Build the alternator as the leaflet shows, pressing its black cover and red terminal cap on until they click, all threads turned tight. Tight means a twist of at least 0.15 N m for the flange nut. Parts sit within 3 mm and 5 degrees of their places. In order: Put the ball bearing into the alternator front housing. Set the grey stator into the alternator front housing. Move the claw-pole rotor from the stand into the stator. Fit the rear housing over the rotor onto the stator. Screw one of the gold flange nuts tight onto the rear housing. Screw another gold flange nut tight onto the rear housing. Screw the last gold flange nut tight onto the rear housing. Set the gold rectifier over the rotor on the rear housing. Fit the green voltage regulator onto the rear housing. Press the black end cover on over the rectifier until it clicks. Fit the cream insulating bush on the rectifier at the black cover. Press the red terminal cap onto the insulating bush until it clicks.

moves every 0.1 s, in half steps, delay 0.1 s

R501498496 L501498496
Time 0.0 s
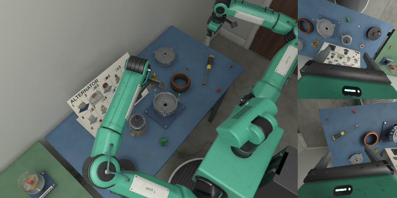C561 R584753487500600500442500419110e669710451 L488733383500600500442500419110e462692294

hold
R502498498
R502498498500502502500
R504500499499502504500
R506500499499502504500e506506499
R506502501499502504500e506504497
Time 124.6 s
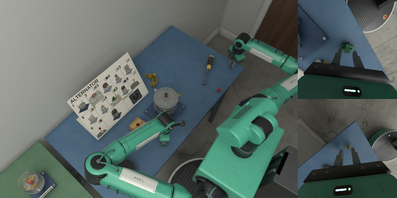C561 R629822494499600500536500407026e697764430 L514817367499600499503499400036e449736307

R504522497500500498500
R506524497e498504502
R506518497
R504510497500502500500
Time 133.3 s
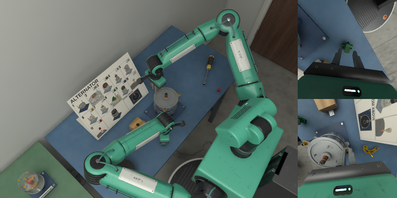C561 R505789430500600501434499575009e587700459 L514817367499600499503499400036e449736307

R502496498500500500509
hold
hold
R500498498500474500500
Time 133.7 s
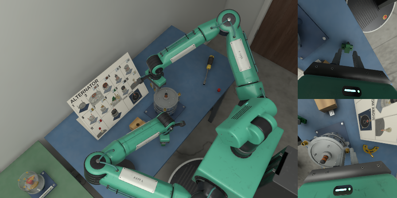C561 R505789430500600501434499575018e587700459 L514817367499600499503499400036e449736307

R500498498500430500500
R500498498500400500500e500526514
R500498498502390500500
R502498498502388500500e500524512
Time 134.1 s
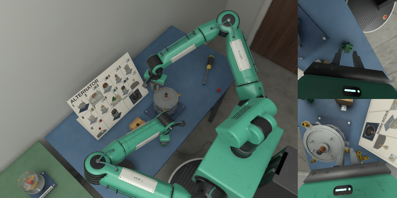C561 R505789430499600501405499531018e588704461 L514817367499600499503499400036e449736307

R502498498500386500500
R501498496500386498500e498528512
R500498498500388498500
R500498498500388500500e499522508
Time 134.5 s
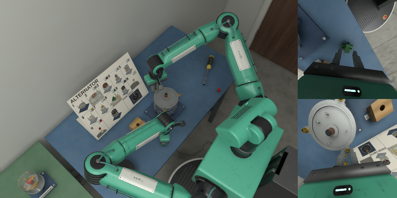C561 R505789430499600501414500450018e589709463 L514817367499600499503499400036e449736307

R500498498500388500500
R501498496502388500500e495518505
R501500496502388500500
R501498496500386500500e497520506
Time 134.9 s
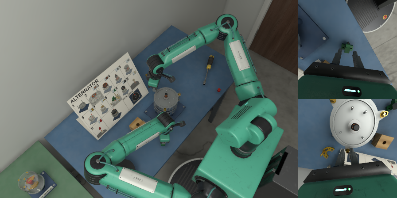C561 R505789430498600501479500402018e589714465 L514817367499600499503499400036e449736307

R502498498500386498500
R502498498502388500500e497518506
R500498498502388500500
R501498496500388500500e494518503
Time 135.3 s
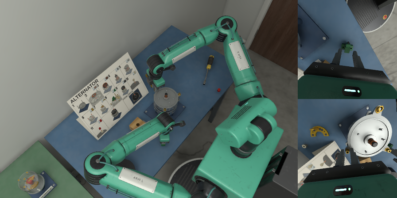C561 R505789430498600500558501418018e589718467 L514817367499600499503499400036e449736307

R500498498500388500500
R500498498502388500500e496516503
R502498498502386500500
R503498496502386498500e497514504
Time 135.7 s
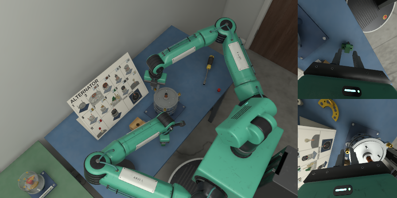C561 R505789430499600500599501488018e589721468 L514817367499600499503499400036e449736307

R500500498500388500500
R500498498500388500500e496512501
R502498498500388500500
R501498496502398500500
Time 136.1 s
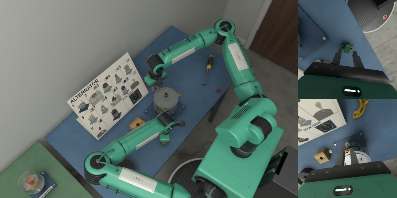C561 R505789430499600500576501565018e589724469 L514817367499600499503499400036e449736307

R500498498502416500500e496510501
R500498498500444500500
R502498498500474500500
hold
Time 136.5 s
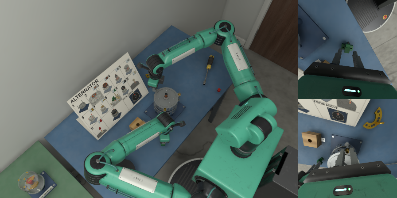C561 R505789430499600500532500595018e589726469 L514817367499600499503499400036e449736307

hold
R501498496500502500482
hold
R500498498
